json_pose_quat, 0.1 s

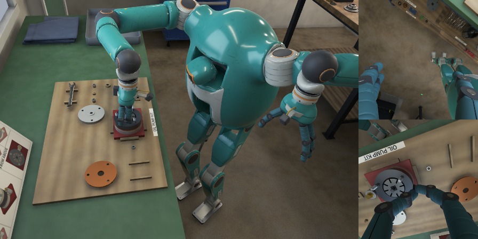R 462 -47 127, 6 -5 -100, 70 71 1, 8, tips 0 -9 145, 12 2 143, -12 31 147. L 233 399 265, 1 0 -100, 0 -100 0, 126, tips 0 75 145, 12 -74 147, -12 -74 147. Base. Camera 825 577 822, -51 -51 -69, -75 65 7
{"right": {"position": [0.462, -0.047, 0.127], "rotation": [0.035, 0.378, 0.925, -0.010], "gripper": 0.008, "thumb": [0.000, -0.009, 0.145], "index": [0.012, 0.002, 0.143], "middle": [-0.012, 0.031, 0.147]}, "left": {"position": [0.233, 0.399, 0.265], "rotation": [0.001, -1.000, 0.000, -0.005], "gripper": 0.126, "thumb": [0.000, 0.075, 0.145], "index": [0.012, -0.074, 0.147], "middle": [-0.012, -0.074, 0.147]}, "base": [0.000, 0.000, 0.000]}

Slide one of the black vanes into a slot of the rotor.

{"right": {"position": [0.458, -0.078, 0.127], "rotation": [0.049, 0.316, 0.948, -0.010], "gripper": 0.000, "thumb": [0.000, -0.005, 0.144], "index": [0.012, -0.006, 0.138]}, "left": {"rotation": [0.002, -1.000, 0.000, -0.005]}}
